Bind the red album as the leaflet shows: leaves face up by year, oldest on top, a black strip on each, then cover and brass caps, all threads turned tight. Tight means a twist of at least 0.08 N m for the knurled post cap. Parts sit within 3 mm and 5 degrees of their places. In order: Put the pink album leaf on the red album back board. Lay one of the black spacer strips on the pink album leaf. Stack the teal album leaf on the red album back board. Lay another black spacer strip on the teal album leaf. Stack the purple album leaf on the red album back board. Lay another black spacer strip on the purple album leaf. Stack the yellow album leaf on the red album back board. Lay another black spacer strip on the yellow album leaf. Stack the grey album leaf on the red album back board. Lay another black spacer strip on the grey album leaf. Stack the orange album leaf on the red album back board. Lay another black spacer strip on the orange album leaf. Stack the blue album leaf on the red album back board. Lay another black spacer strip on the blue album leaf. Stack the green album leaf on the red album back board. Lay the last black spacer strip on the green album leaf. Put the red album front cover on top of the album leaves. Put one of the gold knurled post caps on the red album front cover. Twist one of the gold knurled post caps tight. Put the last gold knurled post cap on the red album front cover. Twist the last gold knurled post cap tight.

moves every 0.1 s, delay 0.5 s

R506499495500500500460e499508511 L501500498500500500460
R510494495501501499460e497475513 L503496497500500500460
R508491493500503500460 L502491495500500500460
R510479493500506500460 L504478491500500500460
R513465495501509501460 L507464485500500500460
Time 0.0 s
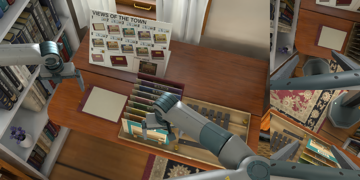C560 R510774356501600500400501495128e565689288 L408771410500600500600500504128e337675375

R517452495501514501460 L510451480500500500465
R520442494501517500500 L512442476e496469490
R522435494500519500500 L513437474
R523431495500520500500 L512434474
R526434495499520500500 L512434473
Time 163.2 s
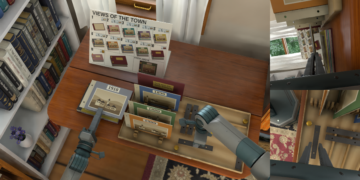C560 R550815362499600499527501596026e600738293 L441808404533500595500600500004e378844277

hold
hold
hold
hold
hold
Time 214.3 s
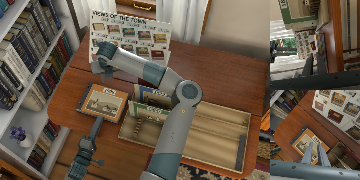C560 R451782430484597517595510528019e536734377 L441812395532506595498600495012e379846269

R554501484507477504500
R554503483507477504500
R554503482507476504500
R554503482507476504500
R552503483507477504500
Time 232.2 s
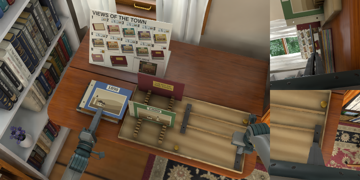C560 R598821352502600506595500469000e599723271 L441808404532500595500600500004e380844276

R498503501
R496503502
R495503502
R495503502
hold
R498503501
hold
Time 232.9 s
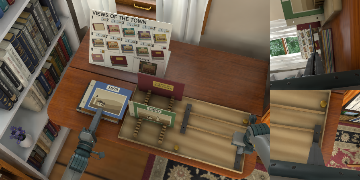C560 R598821352502600506595500469000e599723271 L441808404532500595500600500004e380844276

hold
R500500500
R500497500500500501527
R501494499
R501493499
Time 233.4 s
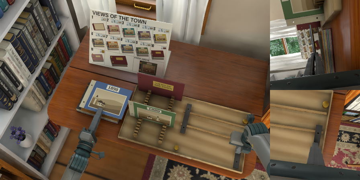C560 R596821353502600506595500469000e599723272 L441808404532500595500600500004e380844276

hold
hold
R502501499
hold
hold
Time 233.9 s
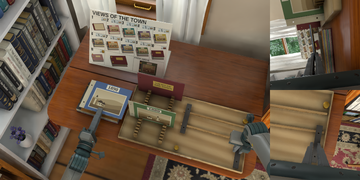C560 R596820353502600506595500469027e599722271 L441808404532500595500600500004e380844276

hold
R503503500
R504505500
R505508500
R505510500500501500500
R504510500
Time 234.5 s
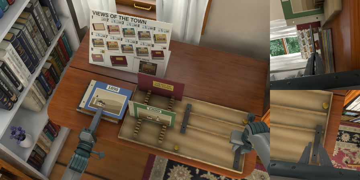C560 R596818353501600506595501469027e599722271 L441808404532500595500600500004e380844276

R503508500
R502505500500500500500
hold
hold
R501502500500500500473
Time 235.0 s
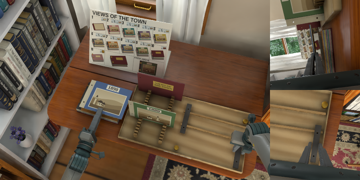C560 R597821353502600506595500468027e599722272 L441808404532500595500600500004e380844276

hold
hold
hold
hold
hold
R501500499
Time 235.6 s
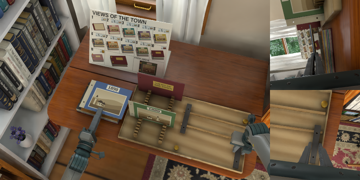C560 R597822353502600506595500468023e599722272 L441808404532500595500600500004e380844276

R500497500
R495492501
R489485504
R478477508e499495499
R469470510499500501500
R459465514
R452462516
R447461517
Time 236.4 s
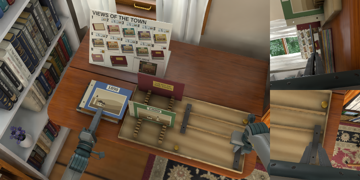C560 R596820353502600506595500468023e599721272 L441808404532500595500600500004e380844276

R446460517499500501500e501506528
R446460517
R446460518
R446460518499500501500
R446461518
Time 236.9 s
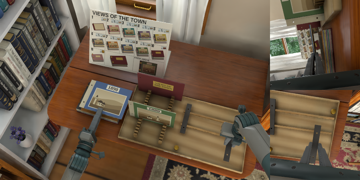C560 R583807358502600506595500468023e599720274 L441808404532500595500600500004e380844276

R445463518499500501500
R444467518
R442474518499500501500
R441481519
R445490518e460545593
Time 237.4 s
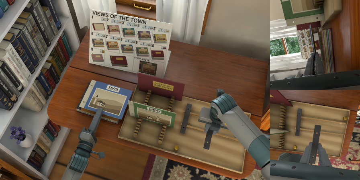C560 R559789367502600505595500468023e599724287 L441808404532500595500600500004e380844276

R450496516e459530580 Le491498497
R454499515499500501500e459516570
R449501516e454507569
R442501520e447501571
R436502521e444494570
